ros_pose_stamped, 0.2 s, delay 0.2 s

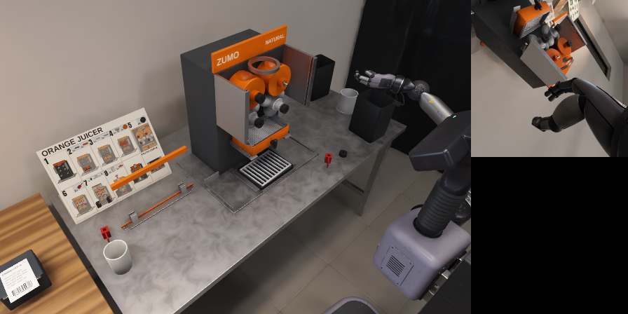R 597 -350 1126, 99 -16 0, 16 98 11, 44, tips 12 11 104, 20 68 106, 6 67 106, -9 33 56. Base. Camera -126 694 1775, 62 -40 -68, -54 -84 0
pose: {position: {x: 0.5971, y: -0.3495, z: 1.1256}, orientation: {x: 0.098, y: 0.701, z: -0.019, w: 0.707}}
gripper: {position: 0.0440}
thumb: {thumb_x: 0.0122, thumb_y: 0.0109, thumb_z: 0.1044}
index: {index_x: 0.0197, index_y: 0.0678, index_z: 0.1057}
middle: {middle_x: 0.0058, middle_y: 0.0672, middle_z: 0.1056}
ring: {ring_x: -0.0088, ring_y: 0.0335, ring_z: 0.0555}
base: {forward: 0.0000, left: 0.0000, turn_left: 0.000}

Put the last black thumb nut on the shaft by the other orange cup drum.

pose: {position: {x: 0.5899, y: -0.3512, z: 1.1207}, orientation: {x: 0.106, y: 0.726, z: -0.007, w: 0.680}}
gripper: {position: 0.0543}
thumb: {thumb_x: 0.0122, thumb_y: 0.0059, thumb_z: 0.1044}
index: {index_x: 0.0197, index_y: 0.0728, index_z: 0.1057}
middle: {middle_x: 0.0058, middle_y: 0.0732, middle_z: 0.1056}
ring: {ring_x: -0.0088, ring_y: 0.0335, ring_z: 0.0556}
